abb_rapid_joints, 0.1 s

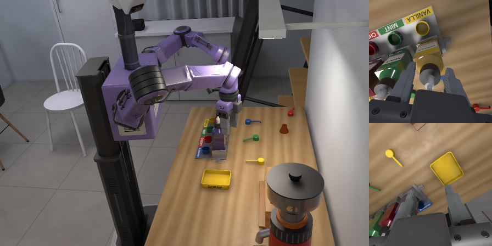R joints 153 43 37 120 -28 -85 108, 419 -200 231, 0 0 -100, -56 -83 0, 50. L joints 108 62 76 125 -49 -105 -124, 412 208 158, 0 0 -100, 63 78 0, 50. Torso joints 705. Base. Camera 370 -1279 905, -9 86 -51, 99 5 -10
T_ROB_R: MoveAbsJ [153.2,43.0,37.0,119.8,-28.4,-84.7,108.3], vmax, fine, tool0;
T_ROB_R: g_MoveTo 50.2;
T_ROB_L: MoveAbsJ [107.8,61.8,75.7,124.6,-49.4,-104.7,-124.3], vmax, fine, tool0;
T_ROB_L: g_MoveTo 50.0;
Set_torso [704.8];
Set_base [0.0,0.0,0.0];

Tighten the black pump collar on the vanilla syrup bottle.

Set_base [0.2,0.0,0.0];
